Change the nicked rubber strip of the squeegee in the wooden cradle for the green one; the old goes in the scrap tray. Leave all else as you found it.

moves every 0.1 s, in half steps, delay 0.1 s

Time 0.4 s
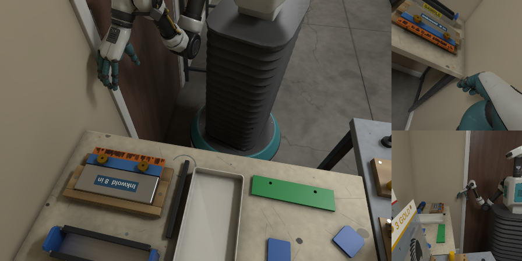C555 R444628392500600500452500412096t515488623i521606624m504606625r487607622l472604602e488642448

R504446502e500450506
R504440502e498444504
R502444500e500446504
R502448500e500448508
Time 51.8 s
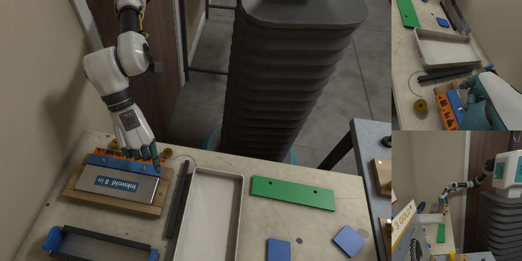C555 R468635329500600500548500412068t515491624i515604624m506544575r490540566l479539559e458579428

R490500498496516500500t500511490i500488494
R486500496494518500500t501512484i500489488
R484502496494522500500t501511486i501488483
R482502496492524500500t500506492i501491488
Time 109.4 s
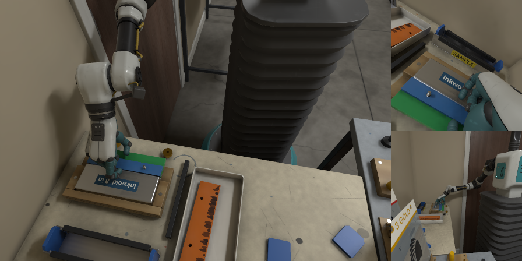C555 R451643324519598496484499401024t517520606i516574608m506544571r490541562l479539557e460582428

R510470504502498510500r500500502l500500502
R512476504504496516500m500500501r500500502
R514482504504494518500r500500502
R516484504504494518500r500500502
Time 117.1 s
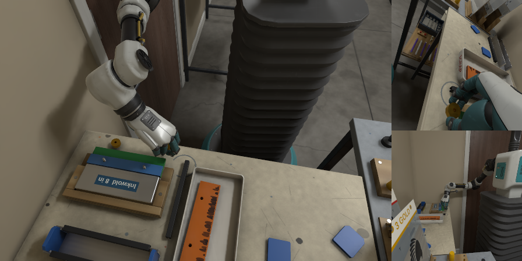C555 R477638335499600500587500450018t515530624i524564626m506561625r490541558l479541553e461583423

R469476461500536498500i498488496r499501498l500501499
R459494451500548500500
R459498449500550502500
R463500453500546500500r500502499l500501499
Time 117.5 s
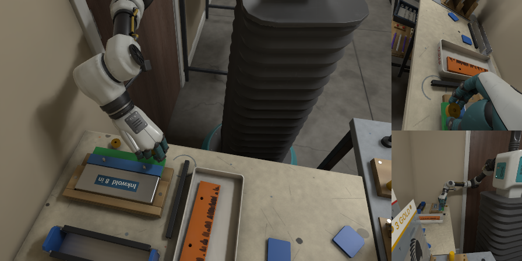C555 R471635328500600501572500430018t515530624i524563626m506561625r490541556l479541552e458580422

R467500459498538500500
R480498476498524502500
hold
hold
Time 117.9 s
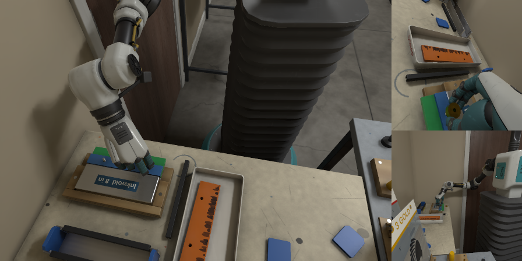C555 R465635321500600500555500416018t515530624i524563626m506561625r490543556l478542551e461583419

R502498500
R502498500
hold
R502500500
R502506500
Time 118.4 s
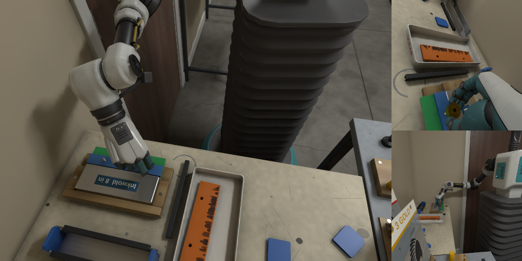C555 R465635321500600500555500416018t515530624i524563626m506561625r490543556l478542551e462584419

R502512500
R502516500
R502512500500516500500
R502504500500542500500
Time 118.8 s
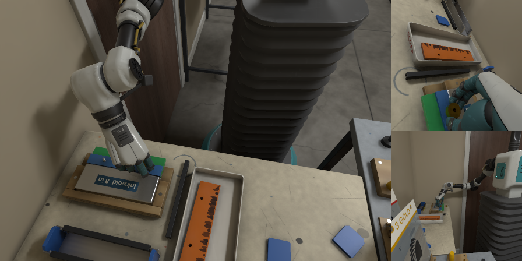C555 R465638321500600500555500416018t515530624i524563626m506561625r490543556l478542551e463585418

R502498502500568500500
R502500502500584500500
R502500502500592500500t504519494
R502500500500598500500
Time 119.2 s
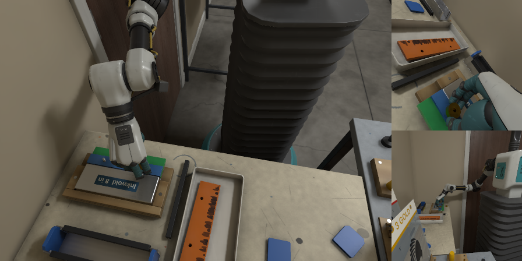C555 R465638321500600500519500402018t514530624i524563626m506561625r490543556l478542551e467589424

R502500500500604500500
R502498500500598502500
R502498500502584502500
R502498500502554502500
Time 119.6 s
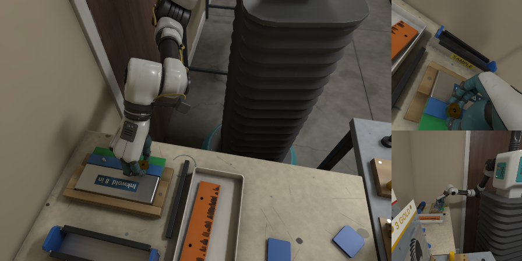C555 R465638321501600499454500411018t515530624i524563626m506561625r490543556l478542551e483602422

hold
R502498500500506500500
hold
hold
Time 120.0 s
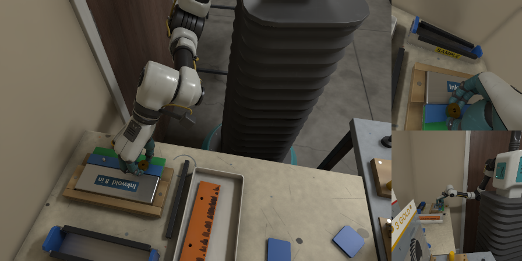C555 R465638321500600500434500425018t515529625i524563626m506561625r490543556l478542551e491606418

Rt502511497i499494498m500496498
Rt500501500i500499500m500499500
Rt500498500i500502500m500502500
Rt500496500i500504500m500504500
Rt500492500i500509500m500510500r500499502l500499501
Rt501491500i499509500m500511500r500498504l500499503
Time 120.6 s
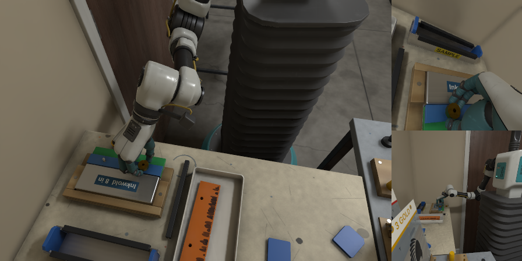C555 R465638321500600500434500425023t514527625i524565626m506563625r490543556l478542551e491606418

Rt501496500i499505500m500507500r500497505l500499504
Rr500499506l501498506
hold
Rr500500504l500499502
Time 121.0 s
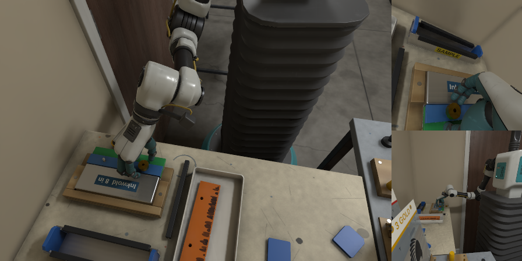C555 R465639321500600500434500425038t515520625i524573626m506573626r490540561l478541555e491606418

R498498496l500500502
R492500488r500500502
R492500480500498500500
R502500472500494500500r500500501
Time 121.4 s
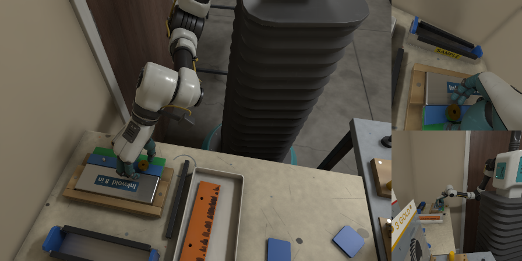C555 R464639320500600500434500425038t515520625i524573626m506573626r490540565l478540559e491605417

R509498468500492500500
R503496466500492502500t501505499
R491496466500492502500t502507499
R476496472500490500500t501509499
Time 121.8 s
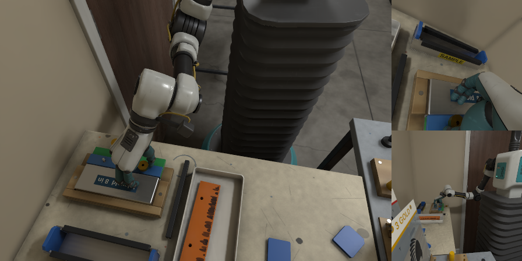C555 R464639315500600500438501422044t515514625i524573626m506573626r490540566l478540559e493605412

R464496487500490500500t499510499
R454498513500490502500t497509499
R465498537500490502500t494506499
R495498554500490500500t493501500
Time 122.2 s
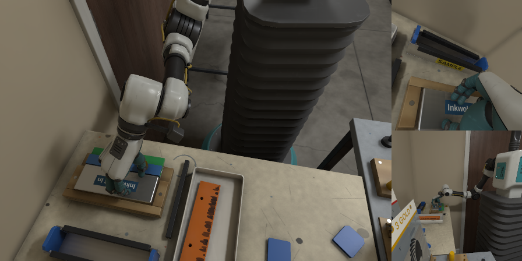C555 R458639311500600500443500418033t520525624i524573626m506573626r490540566l478540559e487603410

R529498546500490500500t496497500
R546496521500490500500t499494501
R548496493500490500500t501494501
R540498477500490500500t504494501
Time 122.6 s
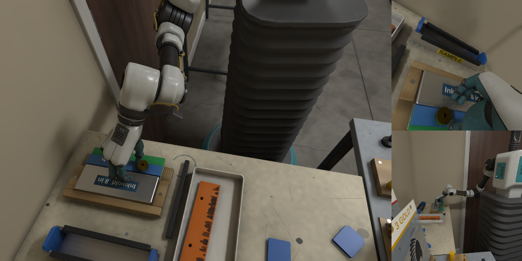C555 R460639319500600500448500415032t511526623i524573626m506573626r490540566l478540559e483602419

R529498466500490500500t507497501
R511498462500492500500t507501500
R493496464498492500500t506504500
R479496468498490500500t504506500
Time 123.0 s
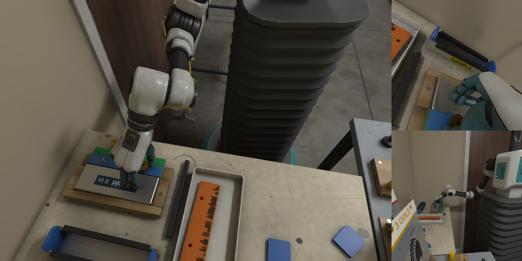C555 R466639315500600501454501411044t515515625i524573626m506573626r490540566l478540559e489604414

R464496481500490500500t501508499
R454496503500490500500t498508499
R460498527500490500500t494506499
R485500550500490502500t492502500
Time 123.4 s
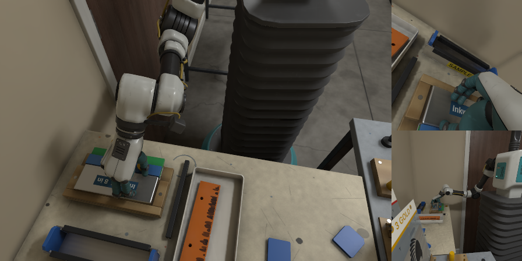C555 R461639310501600500459500409036t523523624i524573626m506573626r490540566l478540559e484601411

R515500552500490500500t492496501
R539500533500490500500t494491502
R548498507500492500500t498489502
R544498485500492500500t501491501
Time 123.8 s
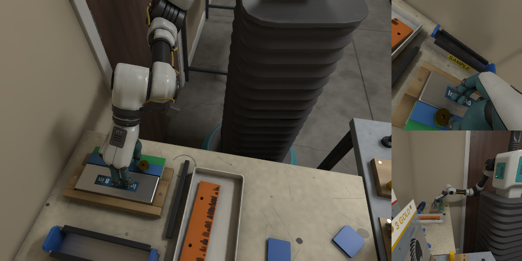C555 R460639318500600500466500406031t511527624i524573626m506573626r490540566l478540559e478599421

R532496473500490500500t506495501
R517498464500490500500t508500500
R501498462500490500500t507503500
R487498466500492500500t505507499
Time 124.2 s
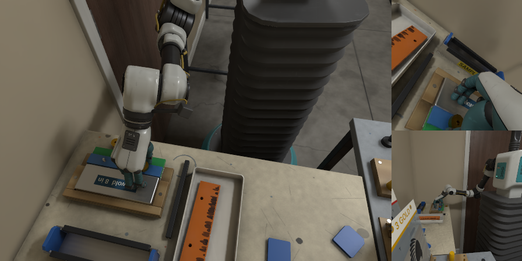C555 R467639315500600500472500404046t512513625i524573626m506573626r490540566l478540559e484602417

R470496476500492500500t502510499
R454496493500490500500t499510499
R454496517500490502500t495509499
R473498544500490502500
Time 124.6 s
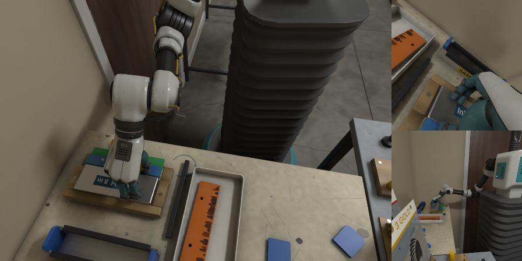C555 R463639310501600500477501403037t524521624i524573626m506573626r490540566l478540559e482600412

R503500554500490500500t491498501
R531500541500490500500t493492502
R548500517500490500500t497488502
R548498495500490500500t501490501
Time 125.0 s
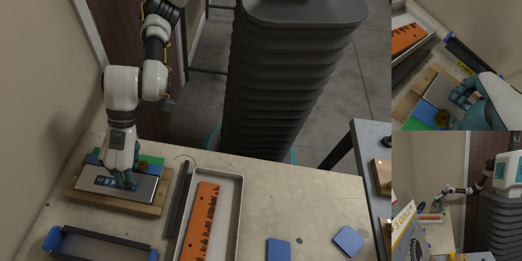C555 R461639317500600500484500401030t511529623i524573626m506573626r490540566l478540559e474596421

R538496481500490500500t507493501
R525496468500492500500t509499501
R509498464500492500500t508503501
R493498462500490500500t506507500
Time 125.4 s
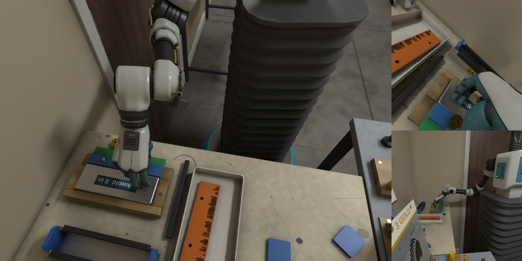C555 R468639315500600501490501400045t512513625i524573626m506573626r490540566l478540559e480599418

R474498470498490500500t503509500
R456496485498490500500t499511499
R452496509500492500500t495508499
R465498539500490502500t492503499
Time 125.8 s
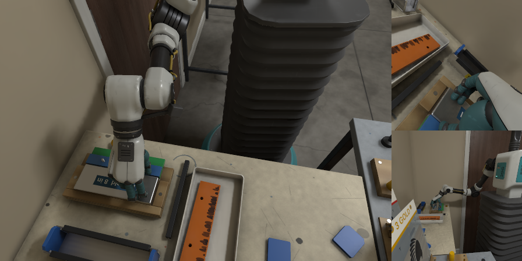C555 R465639310501600500496500400037t524521625i524573626m506573626r490540566l478540559e479598412

R493500552500490502500t491498500
R523500544500490500500t494493501
R544500525500490500500t498489502
R548498505500490500500t502489502
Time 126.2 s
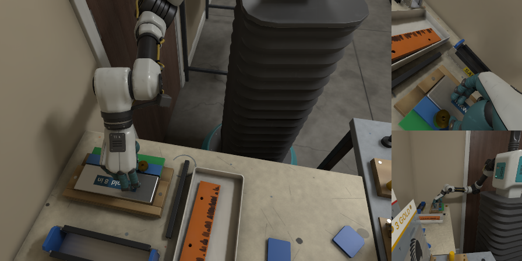C555 R462639316500600500503500400029t511529623i524573626m506573626r490540566l478540559e471593420

R542498489500490500500t507493502
R532496475500492498500t509499501
R517496464500492498500t508504500
R501498460500492500500t506507499
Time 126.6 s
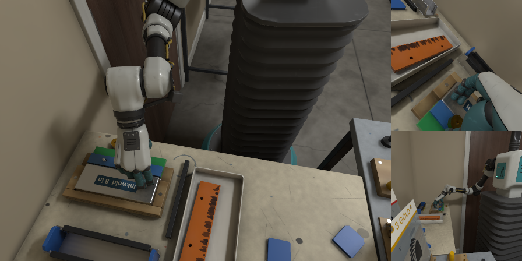C555 R469639316500600500509500400046t512513625i524573626m506573626r490540566l478540559e476597419

R481498462500490500500t503509499
R456498473500490502500t499510499
R444496499500490502500t496508499
R451498537500490502500t493503500
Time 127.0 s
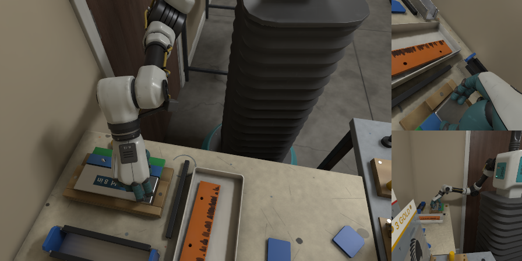C555 R467639309501600500516500401037t523522624i524573626m506573626r490540566l478540559e477596411

R483498556500490500500t493499500
R521496548500490500500t496497501
R546496527500490500500t498496501
R552498509500492500500
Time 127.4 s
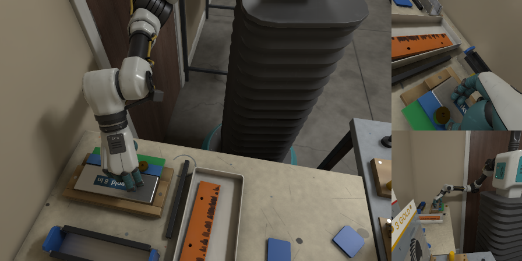C555 R462639317500600500522500402034t513524624i524573626m506573626r490540566l478540559e468591418

R546498493500492500500t505498500
R534496479500492500500t506503500
R523496466500490498500t508507500
R509498458500490500500t504508499i500500499
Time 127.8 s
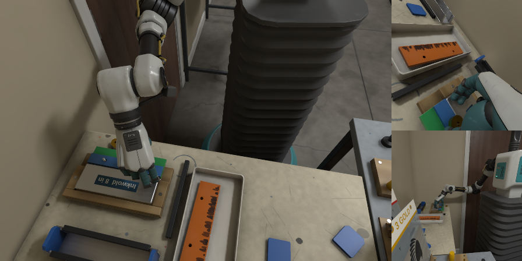C555 R470639317500600500528500404043t513515625i523573626m506573626r490540566l478540559e472594418

R487498458500490500500t501508499
R463498465500490500500t497507499
R446498491500490500500t496503500
R452496529500492500500t496500500
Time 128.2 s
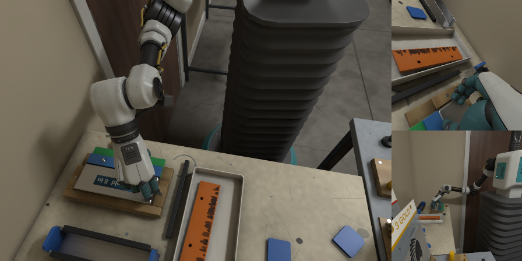C555 R468639309500600500534500406034t518524624i523573625m506573625r490540566l478540559e475595409

R475496558500492500500t498498500
R509496566500490500500t499497500
R527496552500492500500t500497501
R524496526
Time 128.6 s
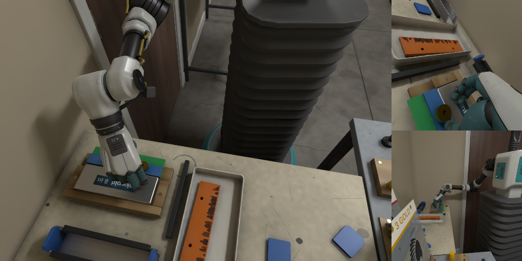C555 R462639318500600500540500408035t515523624i523573625m506573625r490540566l478540559e466588417

Rt500499500
R502498498500500500500
hold
Rt500505500i500497501m500495500
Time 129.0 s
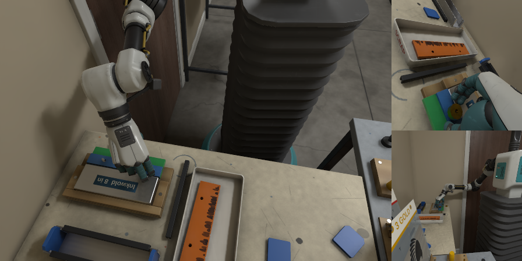C555 R465639321500600500541500409037t515521624i523573625m506573625r490540566l478540559e465587421

R500496498i500496500
R498496496500502500500i500496500m500495500
R498498496t500504500i500494500m500495500
R500498498500504500500t500504500m500495500
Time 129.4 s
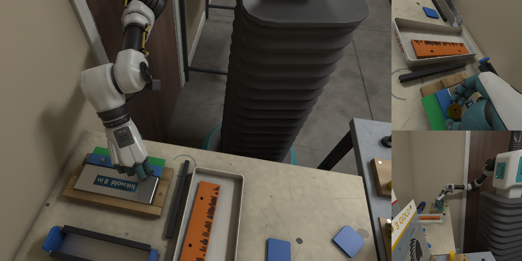C555 R465639321500600500541500409028t515526624i523569625m506568625r490540566l478540559e465587420

Rt500504500i500495500m500495500
R502496500500504500500t500499500i500494500m500495500
Ri500499500m500495500
R502498500500504500500m500494500
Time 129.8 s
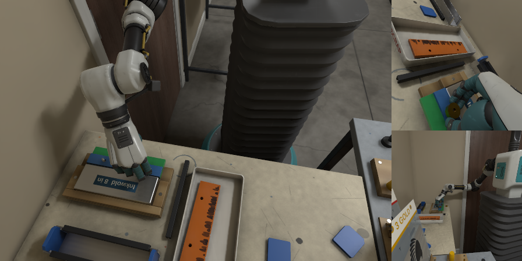C555 R464639320500600500539500408021t515528625i524564626m506563626r490540566l478540559e465587420

R502498500500518500500t501511498i499494498m500496498r500500499
R502498502500536502500t502520495i499490497m500492496r500500497l501500498
R504498502500562502500t502522493i499489497m499492495
R504498502500580500500t503522493m499490495r500500497l501500497
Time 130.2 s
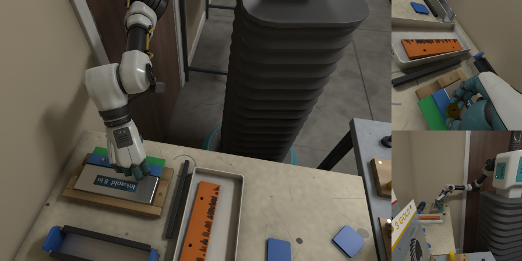C555 R464639320500600500528500404018t514528624i524562625m506560626r490540565l479540559e466588422

R504496500500592500500t505523492i498488496m499488494r500500497
R502496500500592500500t509526490i497488495m500486493r500500497l500500498
R502496500500584502500t511527490i497487495m499485493r500500497l500500498
R502496500500570502500r500500497l500500498
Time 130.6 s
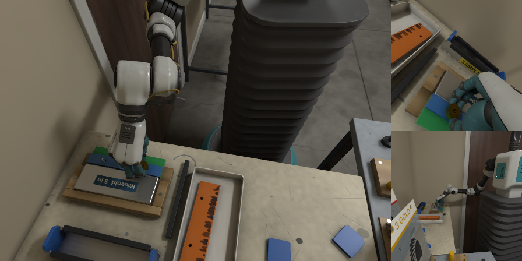C555 R464639320501600500472500404016t509530624i524561625m507561625r490540561l479540555e478599423

R502496500500544502500t513527490l500501498
Rt514527490r500501497l500501498
hold
hold
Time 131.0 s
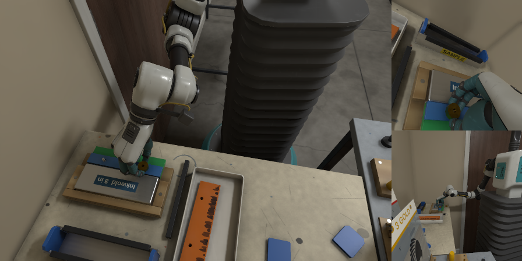C555 R464639321500600500442500418015t509531624i525561625m505559625r490540558l479541553e488604420

Rt508515496i498492498m501494497
Rt500502500i500499500m500499500r500500501
R504496498500498500500t499498500i500502500m500502500l500500501
Rt500496500i500504500m499504500
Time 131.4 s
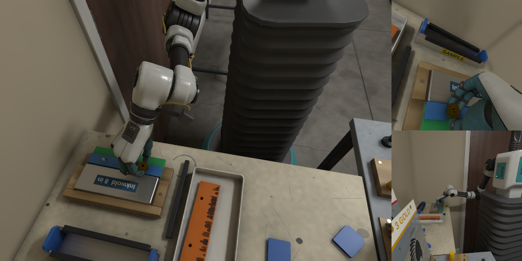C555 R464639321500600500443500418017t509529624i525562625m505560625r490541557l479541552e488604420

R504498498502496500500t502492500i500509500m500511500r500500502l500500502
R502498500502494500500t505490500i499510500m501513500r500499504l501498503
R502498500500478500500t505494500i499507500m501509500r500499504l501498503
R500498502500458500500t504499500m501503500r500500504l501498503
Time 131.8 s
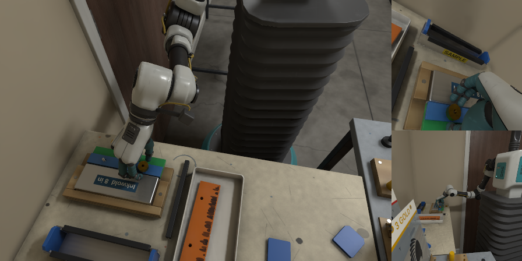C555 R465639320500600500446500416037t512520624i524572625m505572625r491540561l479539555e488604419

R500498502500436500500m501500500r499501503l500500502
R502496500500418500500r499501503l500500502
R502496500500408500500r500500502
R502496500500410498500r500500502l500500502
